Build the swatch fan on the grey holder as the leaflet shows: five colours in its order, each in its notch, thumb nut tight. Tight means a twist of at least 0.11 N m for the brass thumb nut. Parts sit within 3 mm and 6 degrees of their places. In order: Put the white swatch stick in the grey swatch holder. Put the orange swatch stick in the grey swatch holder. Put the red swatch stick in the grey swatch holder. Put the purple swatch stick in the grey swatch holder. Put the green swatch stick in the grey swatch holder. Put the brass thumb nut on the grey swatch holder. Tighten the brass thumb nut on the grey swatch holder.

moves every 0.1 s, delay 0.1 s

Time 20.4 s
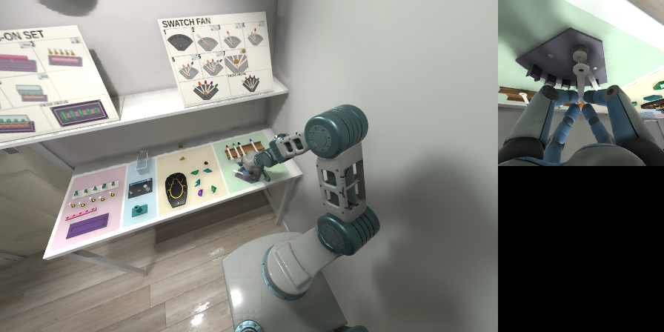C551 R495669387456577547411455492015t500481657i518500656m500516655r484500655e548561322

R499506501
R499503501
R499501501i496499499
R499501501
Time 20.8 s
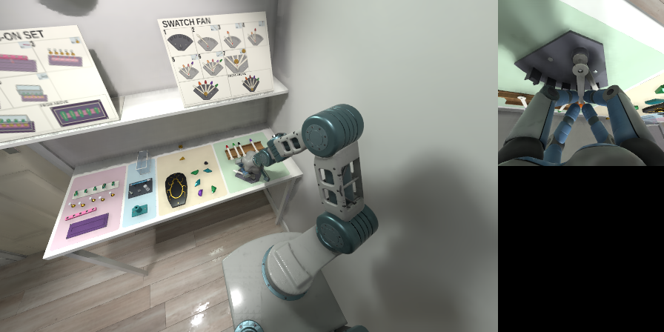C551 R495671387458579545410457493013t500482657i518500657m500515655r485500655e547562323

R500501501
R501501500i496499498
R500502500
hold
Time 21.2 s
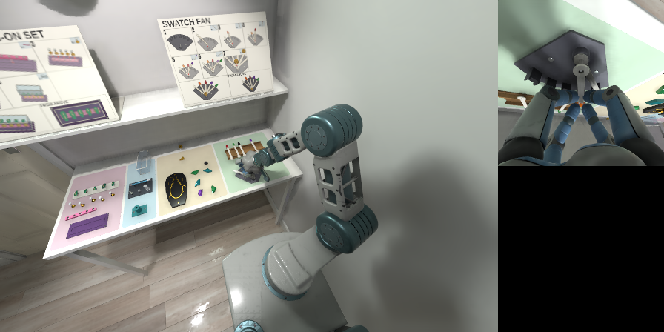C551 R495671388458579545410457493014t500482657i518500657m500515655r485500655e546562323

R499501500i497499499
Ri497499499
Ri497499499
R500500500i496499498
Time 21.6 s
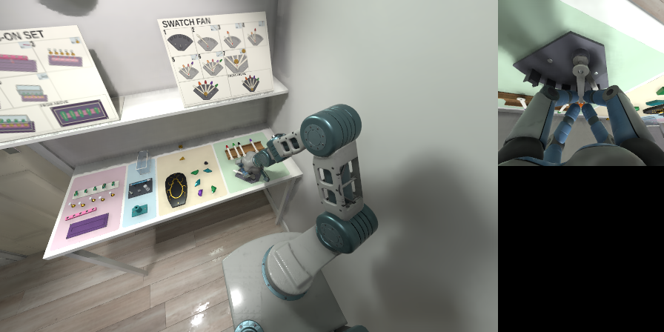C551 R495672388458579545410457493014t500482657i518500657m500515655r485500655e546562324

Ri496499498
R500501500i496499498
R500503500i497499499
R500505500i497499499
